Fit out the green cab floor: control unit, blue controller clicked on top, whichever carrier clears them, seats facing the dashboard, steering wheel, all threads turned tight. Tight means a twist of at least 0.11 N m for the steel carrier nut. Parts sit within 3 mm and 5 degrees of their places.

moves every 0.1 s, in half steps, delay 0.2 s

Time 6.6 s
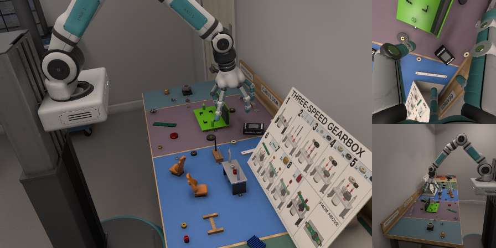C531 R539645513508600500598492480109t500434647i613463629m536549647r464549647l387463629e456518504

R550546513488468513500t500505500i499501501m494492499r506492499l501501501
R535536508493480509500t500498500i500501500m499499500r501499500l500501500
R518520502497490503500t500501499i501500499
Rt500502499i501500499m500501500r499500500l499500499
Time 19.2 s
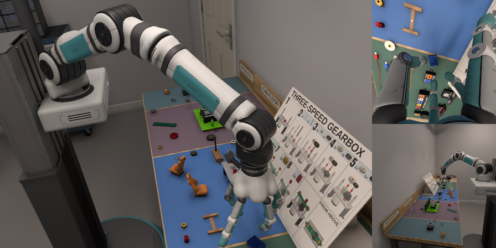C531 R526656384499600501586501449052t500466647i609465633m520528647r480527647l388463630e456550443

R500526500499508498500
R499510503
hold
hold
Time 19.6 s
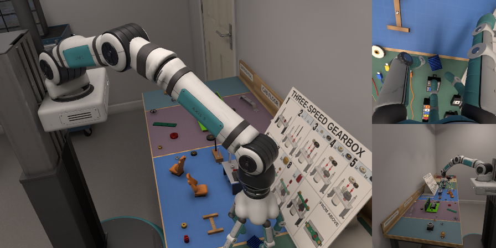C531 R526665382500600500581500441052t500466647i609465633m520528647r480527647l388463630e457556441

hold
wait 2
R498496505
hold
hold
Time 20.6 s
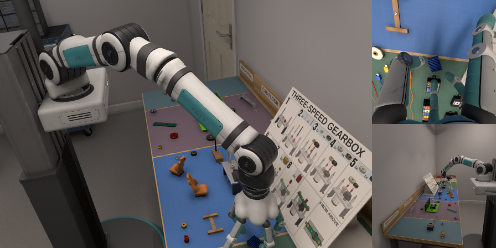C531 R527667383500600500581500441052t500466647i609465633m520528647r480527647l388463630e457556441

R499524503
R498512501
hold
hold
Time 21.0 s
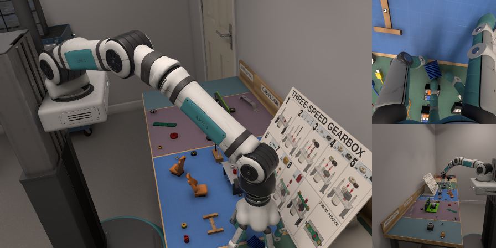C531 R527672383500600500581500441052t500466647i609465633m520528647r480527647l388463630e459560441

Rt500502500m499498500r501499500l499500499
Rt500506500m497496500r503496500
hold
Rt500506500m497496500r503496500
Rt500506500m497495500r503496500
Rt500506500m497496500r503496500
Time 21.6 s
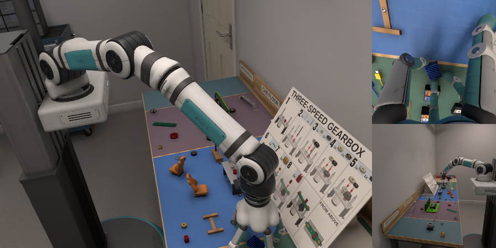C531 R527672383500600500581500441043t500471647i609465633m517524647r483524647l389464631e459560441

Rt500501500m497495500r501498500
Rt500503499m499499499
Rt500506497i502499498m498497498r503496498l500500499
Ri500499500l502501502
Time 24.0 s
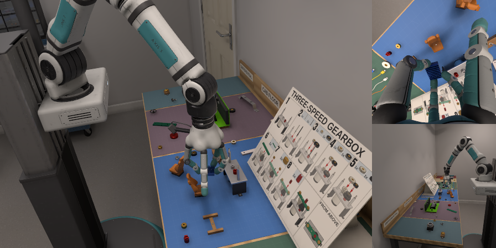C531 R499644440500600499593501536036t500475647i603466637m515521647r484522647l400467639e438508471

R478488635503434501500
R480490635503434501500
R484492635503434501500
R488494635502434499500
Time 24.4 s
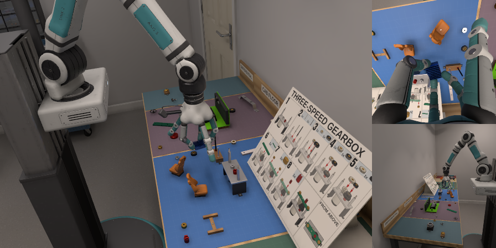C531 R495642466500600499570501572036t500475647i603466637m515521647r484522647l400467639e433501485

R492498634502434499500
R495500635503436501500
R499504636503440501500
R504508636503442501500
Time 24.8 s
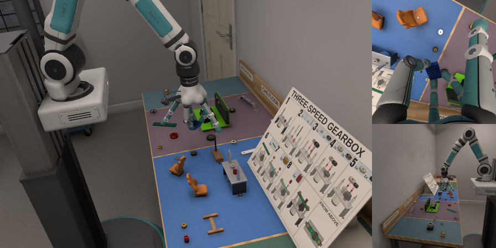C531 R493642495500600499528501596036t500475647i603466637m515521647r484522647l400467639e431499496

R509512634503444501500
R516518633502446499500
R526526627502450499500
R537534617503456501500
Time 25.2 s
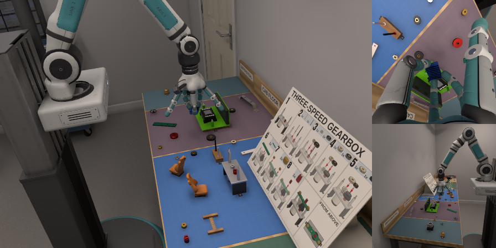C531 R495645524499600499485501599036t500475647i603466637m515521647r484522647l400467639e435502508

R546540596503462501500
R551544566502470499500
R544542536502480499500
R527536513
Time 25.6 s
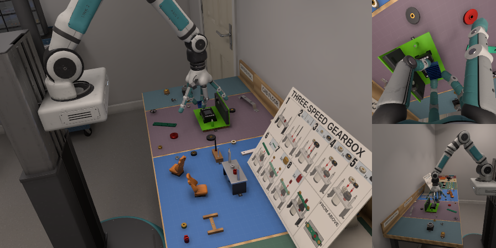C531 R505654546499600499455501590036t500475647i603466637m515521647r484522647l400467639e445512520

R510526503502498499500
R502512499
hold
hold
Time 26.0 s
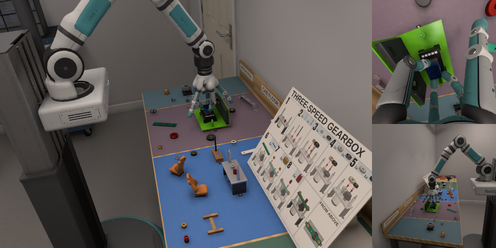C531 R508659547499600499453500588036t500475647i603466637m515521647r484522647l400467639e450517522

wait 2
R500498496
R500498494
hold
R499498496
hold
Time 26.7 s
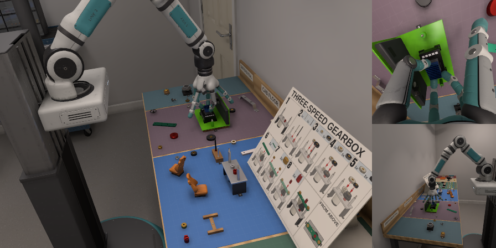C531 R508659547499600499453500589036t500475647i603466637m515521647r484522647l400467639e450517522

Rm497498498r504495497l500500499
hold
R499500496
R500502494t500504499l500500501
R500502494
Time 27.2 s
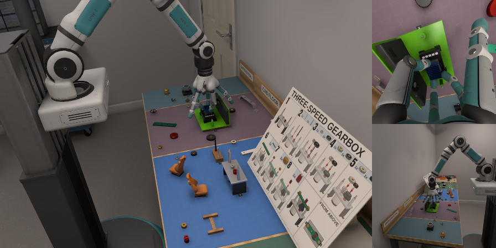C531 R508660547499600499453500589036t500475647i603466637m515521646r484522647l400467639e450517522

R499502496
R497502499t500505498m498498499l498499498
R497504499l495499496
R499504498
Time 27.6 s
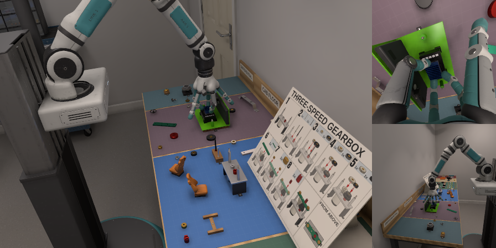C531 R508661546499600499453500589036t500475647i603466637m515521646r484522647l399467639e451517522

R499502498l500500499
hold
Rl504501503
hold
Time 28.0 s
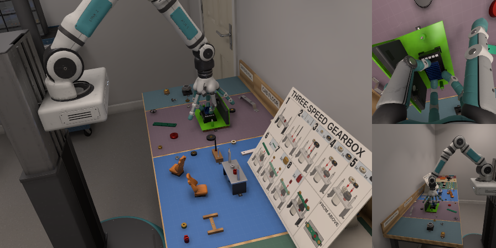C531 R508661546499600499453500588036t500475647i603466637m515521646r484523647l398467638e451518522

hold
Rt500503499m498499500r502497499
Rt500501500i501500500m499500500r501499500l500500499
Rt500499500m500501500r500501500l499500499
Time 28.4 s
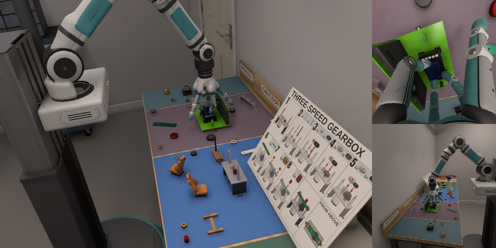C531 R508661546499600499453500588037t500475647i603466637m515521647r484523647l399467639e451518522

Rr499500500
Rt500499500m501501500r499500500
Rt500498500r499501500
Rt500496500m502503500r497503500
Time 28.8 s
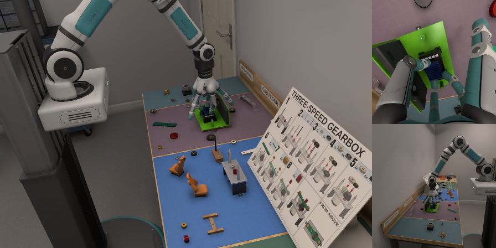C531 R508661546499600499453500588040t500474647i603466637m516522647r483524647l398467638e451518522

Rt500494499i503499498m502504499r496504499l495498497
Rt500496499i506498495r498502499l492497494
Ri507498494m501502500l492497493
R499494496i505499495r501499500
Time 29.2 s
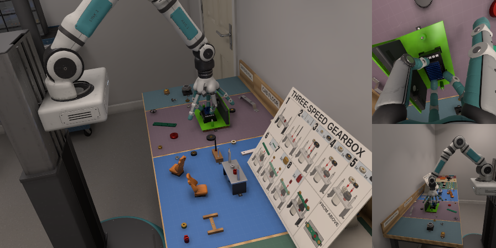C531 R508661546499600499453500589048t500468646i608465634m518525646r481527646l392465634e451518522

R499480496l496499496
R497470499l498499498
R497478499i506498494
Rr500499500
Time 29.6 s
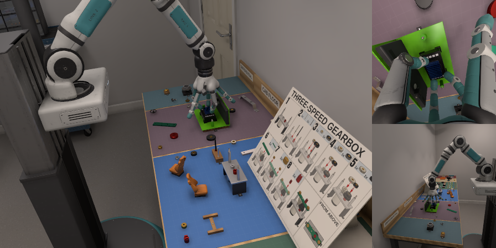C531 R508658546499600499453500589048t500468646i608465634m519526647r481526646l393465634e450516521

hold
Rt500502500i504499496m499498500r501498500l494498495
Rt500505500i503499497m496495500r503496500
Rt500509500m495492500r505493500
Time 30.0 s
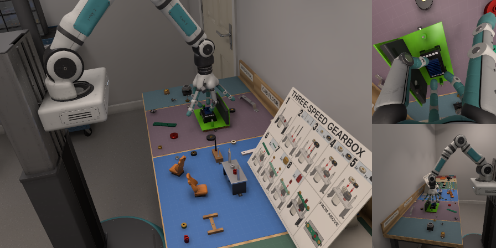C531 R508657546499600499453500589046t500469646i610465632m518525647r482525646l392465633e449516521

Rt500510500m493491500r506491500
Rt500511500m493490500r507491500
Rt500502499m498497499r501498499
Rt500513493i502499498m492489493r507490494l500501500
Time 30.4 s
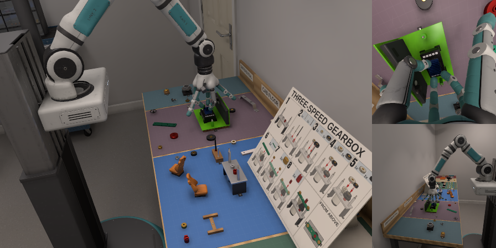C531 R508657546499600499453500589026t500479646i609465632m512517647r487517647l389464631e449515521

Rt500501500i503499497m498498499r501498500l498500498
Rt500501502m499498501r502498501
Rt500497504r500501503
Rt500508496i503499497m496494496r505494496l498499498
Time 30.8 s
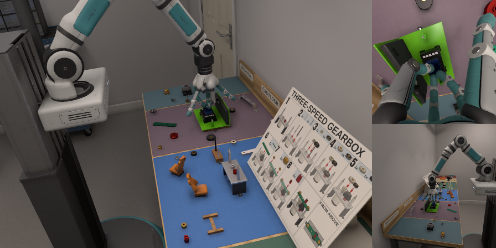C531 R508657546499600499453500589015t500484645i609465633m508512645r490513645l390465632e449515521

Rt500500501m500500501r500501500l497499497
R499500498t500504498m498497498r502497498
R499506498t500511493i501500499m493492494r506491494l500500499
R499512496t500499501i504499496m501502501r499501502l497499497
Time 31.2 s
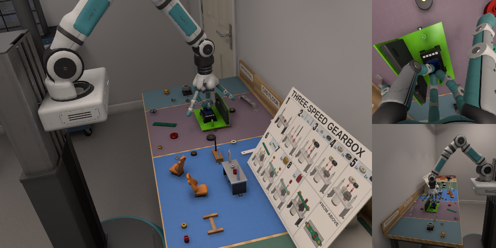C531 R508658546499600499453500589010t500487645i609465633m507510645r492511645l390465632e449516521

R499518496t500502499i503499497m498499499r501499499l498499498
R497520499t500491505i505498495m503506504r498506504l494498495
R497524499i502499498m502506504l496499496
R497530499t500492504i504498496m503507504r497507504l497499497
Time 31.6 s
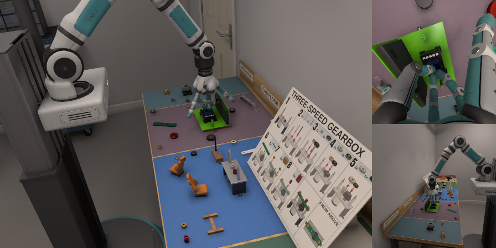C531 R508659546499600500453500589004t500491643i609465633m507507643r493508643l391465632e451517522

R497530497t500498502i503499497m500503502r499503502
Rt500502500i500500499m498500500r502500500l505501504
Rt500507496i497501503m495496497r504496497l506502505
Rt500508495i495502504m494495496r505495496l506502505
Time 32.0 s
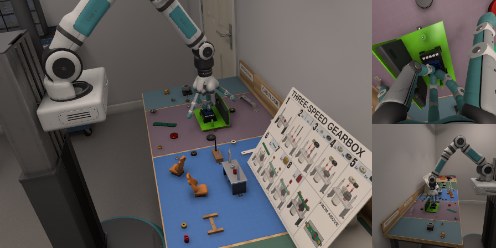C531 R508660546500600500453500589004t500491643i609464633m507507643r493507643l388464630e451517522

Ri495502504r504496497l506502505
Rt500506497i495502504m495496498r505496498l506502505
R498522494t500511493i494502504m492493494r508492494l506502504
R498510494t500512492m491492493l506502504
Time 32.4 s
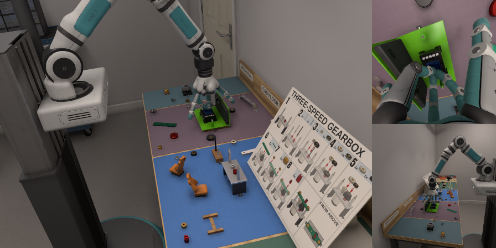C531 R508660547500600500453500588000t500494640i602467638m506504641r494505641l397467637e451518522

R498500494t500511493i498500501m491492494
R498492494t500504497i505498496m495497498r504497498l498499499
R497484497t500493503i511496492m501505503r499505503l490497493
R497480499t500488506i511497492m504510505r496509505l488496491
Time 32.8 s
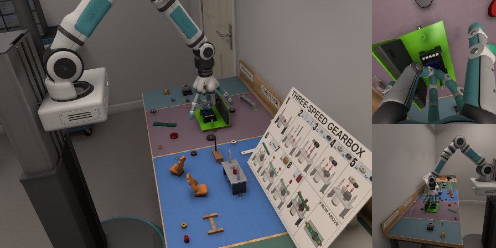C531 R508660546499600499453500589000t500495641i599467640m506505642r494505642l401468640e451517522

R497482497t500489505i510497492r496509504l491497492
Rl494498495
R499486498t500497501i503499497m502503501
R500460500
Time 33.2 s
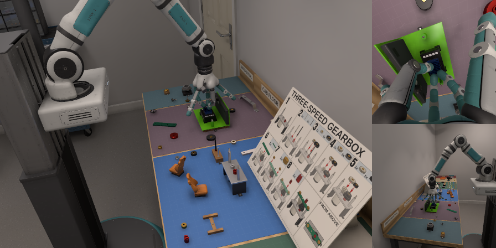C531 R508657546499600499453500589018t500483646i611464631m510514646r490514646l391465632e449515521

R499438498l496499496
R497444497i502499498l497499497
R499464496
R499482498
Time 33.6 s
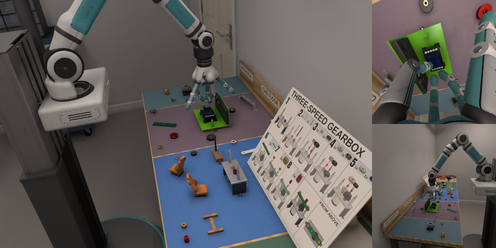C531 R508646546499600499453500589020t500482646i611464631m511515647r490515646l389464631e444510519

Ri501500499
hold
hold
Rt500499501m501501501r499501501
Rt500486505m508511505r491511505
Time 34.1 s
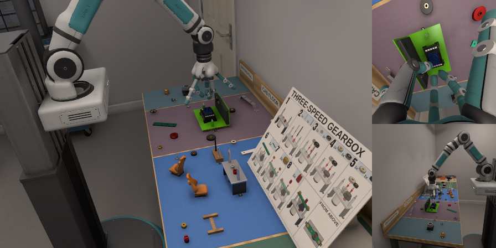C531 R508645546499600499453500589020t500482646i613463629m511515647r490515646l388464630e443509518

Rt500461507m523531507r477531507
Rt500440502m535548502r465548502
Rt500442496m535548496r465548496
Rt500462493m524533493
hold
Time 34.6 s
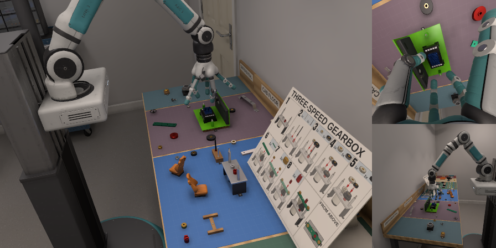C531 R508645546499600499453500589106t500436653i613463629m535548654r465548653l388464630e443509518

hold
hold
R490476497500508500500t500508499m499499499r501499499l499499499
R481446495500516500500t500511499m497496499r503496499
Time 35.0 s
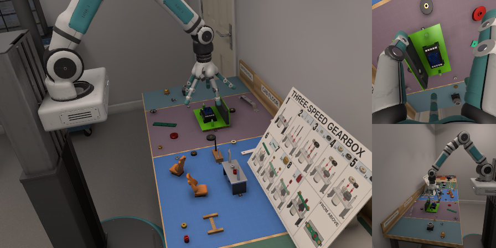C531 R508645546499600499453500589158t500410647i613463629m552572647r448572647l388464630e443509518

R470414495501526497500t500512499m495493499r505493499
R463394497500534500500t500510500m494492500r506492500l499500499
R465380503500542500500t500507500m494492500r506492500
R473384513500548500500t500505500m494491500r506492500
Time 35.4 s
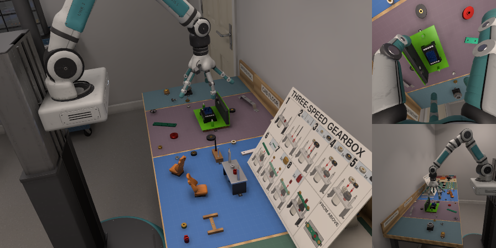C531 R502628546500600500471500596143t500423646i613463629m547565647r452565647l388463630e431501514

R504420537500552500500t500504500m493491500r507491500
R539466562501554502500t500505500m493491500r507491500
R566522569501556502500t500506500m493491500r507490500
R577562560500558500500t500507500m493490500r507490500
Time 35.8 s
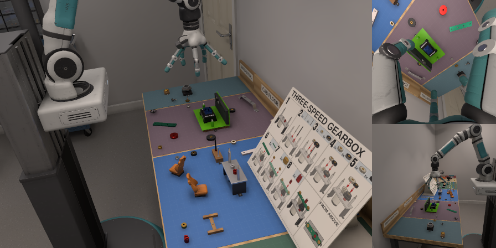C531 R501611552501600500503500600125t500429647i613463629m541556647r459557647l389464631e425498513

R578584551500558500500t500507500m493490500r507490500
R576590546502558499500t500507500m493490500r507490500
R575592539501558497500t500508500m493490500r507490500
R577592537501558497500t500508500m493490498r507490498
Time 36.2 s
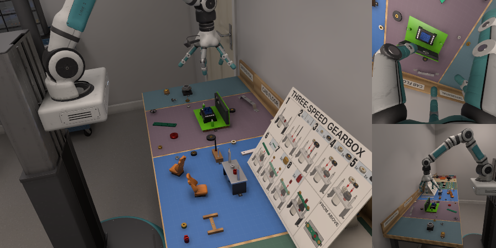C531 R518625565499600499545501589101t500437647i613463629m533545647r467545647l389464631e443512524

R577592537503554497500t500508500m493490494r507490494
R578592534503552497500t500509500m493490490r507491491
R577588528501546497500t500510500m494491488r506492489
R573582523501538497500t500511496m494492491r506492491
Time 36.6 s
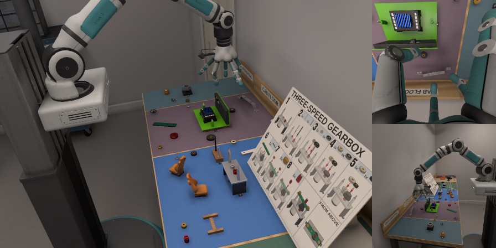C531 R537647574499600500580501559071t500448647i613463629m523532641r477532641l389464631e459533533

R562568517501530497500t500512492m494492495r506492494
R552552512501524497500t500511490m497497498r503497498
R539536506501516497500t500510489m498497499r502497499
R527524502502508499500t500510493m498498500r502497500
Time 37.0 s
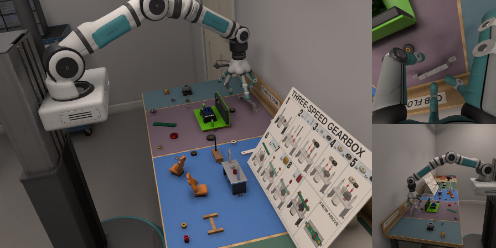C531 R550661578500600500592501540049t500461641i613463629m517523633r483524633l389464631e468556536

R513510499502504499500t500510496
R504502499t500501502i498500502m497496498r503496498l499500499
Rt500495502i499500500m500499500r501499500l498499498
Rt500497499
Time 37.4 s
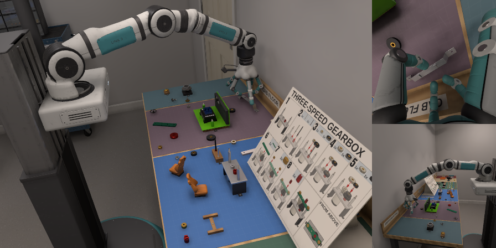C531 R555666579500600500594500534037t500473633i613463629m515521633r485521633l389464631e470564536

Rt500503498l498499498
Rt500508496m498498499r501498499l499500499
Rt500513493i501500499m494492494r506492494l502501502
R497498497t500499500i504499496m500501500r499500500l500500499
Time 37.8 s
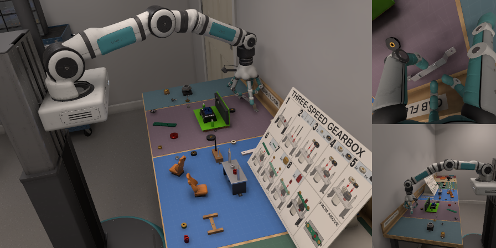C531 R555666579500600500594500534037t500471633i609465633m515520632r486520633l388463630e470564536

R497510499t500498502m502502501r498502501
R497524499t500496504l497499497
R497528499m502502502
R497522499
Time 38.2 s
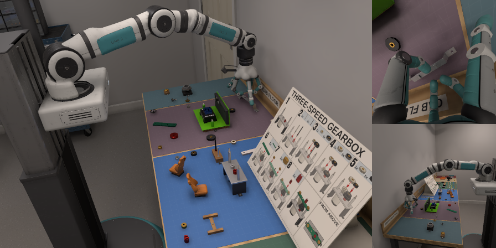C531 R555667580500600500594500534032t500474632i608465634m514519631r486518631l391464632e470566537

R497510499
hold
hold
Rt500502500m499499500r501500501l499500499
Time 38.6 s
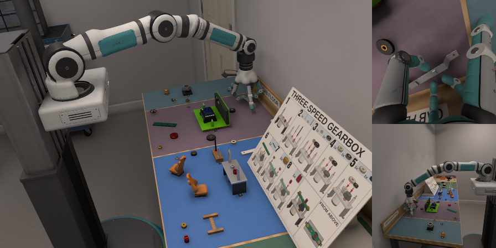C531 R555672580500600500594500534034t500475633i608465634m515520633r485520632l389464631e471568537

Rt500506500m497496500r503497501
hold
Rt500505500m497496500r503496500l498499498
Rt500505500m497496500r503495500
Rt500504500m497496500r503495500
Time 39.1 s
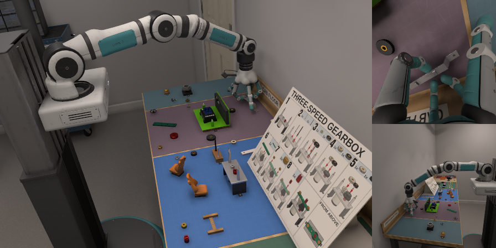C531 R555672580500600500594500534026t500480633i608465634m513517633r487518633l390464632e471568537

Rt500505500m497496500r503495500
Rt500505500m497496500r503495500
Rt500505500m497496500r504495500
Rt500501498m499499498r501498498
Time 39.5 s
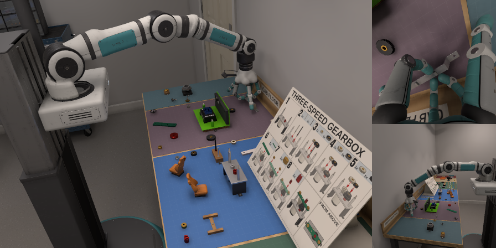C531 R555671580500600500594500534015t500485633i608465634m509513633r491512634l388463630e471568537

Rt500503496i503499497m498497496r502497496l501501501
Ri500500499r501497496l504501504
Ri498501501m499497498l505502505
Ri498501502l505502504
